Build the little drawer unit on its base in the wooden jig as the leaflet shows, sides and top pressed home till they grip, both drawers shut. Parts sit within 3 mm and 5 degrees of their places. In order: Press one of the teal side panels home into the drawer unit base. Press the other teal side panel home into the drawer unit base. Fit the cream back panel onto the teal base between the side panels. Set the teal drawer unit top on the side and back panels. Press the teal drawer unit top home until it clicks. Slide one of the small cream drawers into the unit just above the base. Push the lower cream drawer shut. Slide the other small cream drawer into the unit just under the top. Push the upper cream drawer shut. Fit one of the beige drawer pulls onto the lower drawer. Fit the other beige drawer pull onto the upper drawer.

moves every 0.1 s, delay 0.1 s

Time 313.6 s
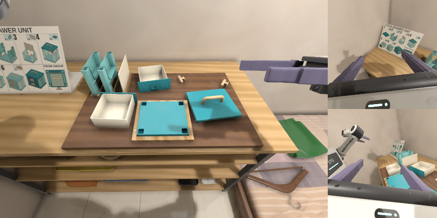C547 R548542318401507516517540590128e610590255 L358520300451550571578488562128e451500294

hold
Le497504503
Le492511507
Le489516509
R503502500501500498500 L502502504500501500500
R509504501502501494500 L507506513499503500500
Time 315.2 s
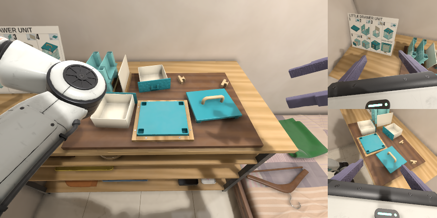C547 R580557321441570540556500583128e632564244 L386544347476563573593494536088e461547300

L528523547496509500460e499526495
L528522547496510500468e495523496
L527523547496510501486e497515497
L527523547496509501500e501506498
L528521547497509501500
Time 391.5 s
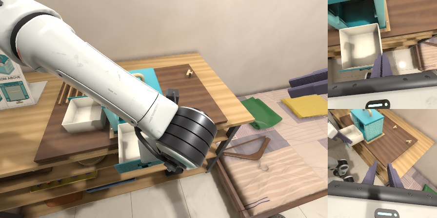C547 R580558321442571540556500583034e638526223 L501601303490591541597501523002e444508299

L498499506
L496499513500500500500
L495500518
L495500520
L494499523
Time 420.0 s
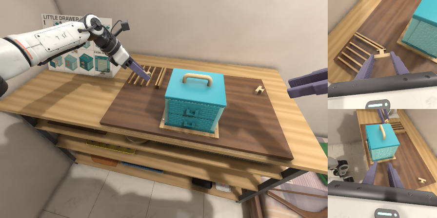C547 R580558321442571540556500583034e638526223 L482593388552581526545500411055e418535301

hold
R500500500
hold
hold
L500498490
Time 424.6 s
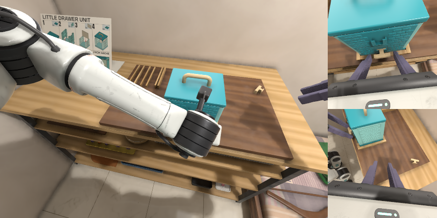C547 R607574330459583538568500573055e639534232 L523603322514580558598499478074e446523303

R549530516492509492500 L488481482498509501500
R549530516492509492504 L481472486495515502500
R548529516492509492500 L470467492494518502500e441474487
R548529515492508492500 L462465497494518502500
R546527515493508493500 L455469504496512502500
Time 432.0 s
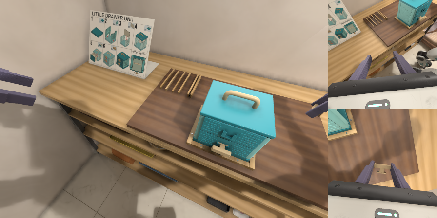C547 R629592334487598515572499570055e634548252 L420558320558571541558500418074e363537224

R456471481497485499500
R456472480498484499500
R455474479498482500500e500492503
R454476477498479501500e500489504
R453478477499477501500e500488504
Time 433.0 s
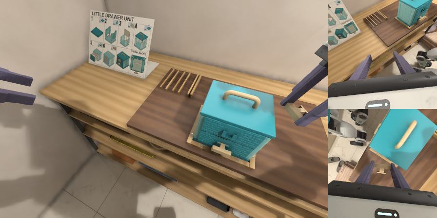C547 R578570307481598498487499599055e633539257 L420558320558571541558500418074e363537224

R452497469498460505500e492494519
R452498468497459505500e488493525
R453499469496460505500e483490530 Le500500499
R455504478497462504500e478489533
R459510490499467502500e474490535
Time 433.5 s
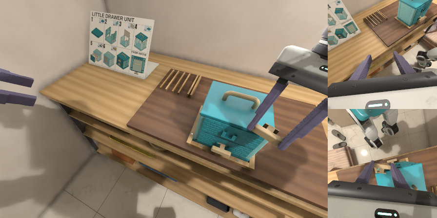C547 R553570292483596479422500563055e625535272 L420558320558571541558500418074e363537224

R470518506501478500500
R482524520503488499500
R493522522502495500500
R500516517502498500500
R502509509
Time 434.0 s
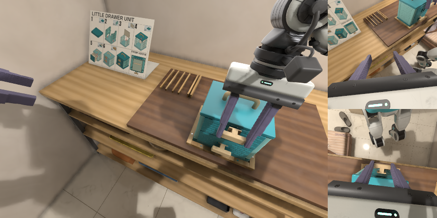C547 R544581299490597478410500543055e616537282 L420558320558571541558500418074e363537224

hold
hold
hold
R501503501
R501507503499501500500
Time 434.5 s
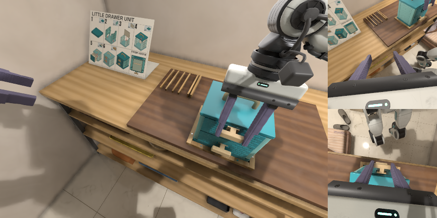C547 R545582300490597479410500543055e616538282 L420558320558571541558500418074e363537224

R501509502
R500510500
R500511500
R500511500
R500508500
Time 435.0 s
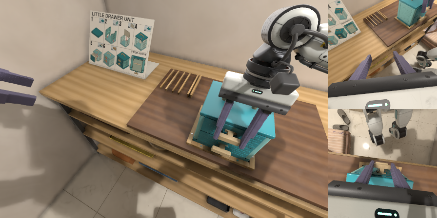C547 R545588300490597478410500544055e617540282 L420558320558571541558500418074e363537224

hold
hold
R500501500500500500519
hold
hold
hold
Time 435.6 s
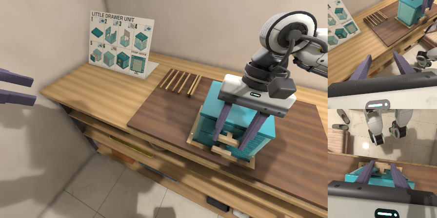C547 R545589300490597478410500544074e617541282 L420558320558571541558500418074e363537224

hold
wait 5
R498498495
R495494486499500500500
R501489477498500501504
R516483472495500503500
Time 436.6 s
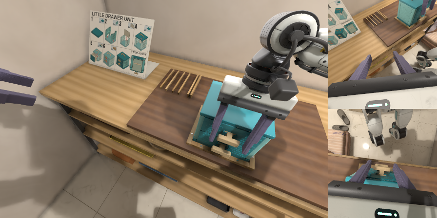C547 R544587296490597477410500543074e618540280 L420558320558571541558500418074e363537224

R533481474495500503515
R546483480
R553484483498500500511
R555483485499500499500
R547484488
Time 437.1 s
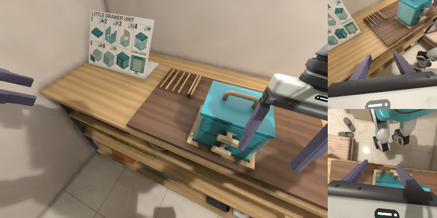C547 R566577284486595473410500544099e633537257 L420558320558571541558500418074e363537224

R532488491501499499500
R522492494501499498500
R520493495501500498500
R520492496502500499500e504491481 Le500501500
R518493496e504488482 Le500502500
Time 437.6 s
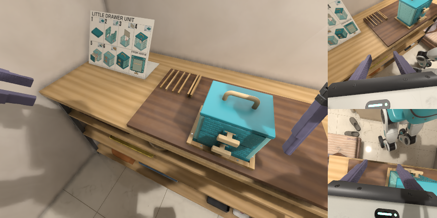C547 R582571280488596475410500544099e637534244 L420558320558571541558500418074e363537224

R512495497501500499500
R508497498
R507497499501500499500
R508496499501500499500
R508496498
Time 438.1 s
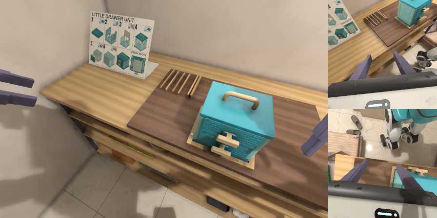C547 R588569278489597477410500544099e638532238 L420559320558571541558500418074e363538224

R505498499e500497493
Re500498496
R500500500e499499498
Re499496497
R500499500501500500500
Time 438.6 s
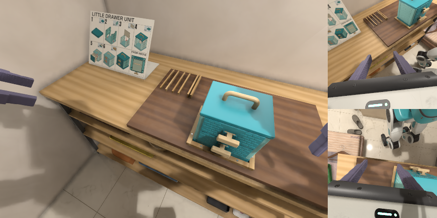C547 R589568278489597478410500544099e638530237 L420558320558571541558500418074e363538225

hold
hold
hold
hold
hold
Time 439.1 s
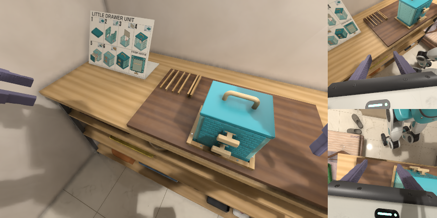C547 R590568278489597478410500544099e638530236 L420558320558571541558500418074e363538225

hold
hold
hold
hold
hold
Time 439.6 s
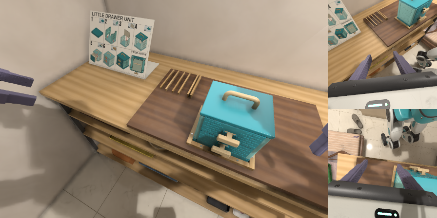C547 R590568278489597478410500544099e638530236 L420558320558571541558500418074e363538225

done
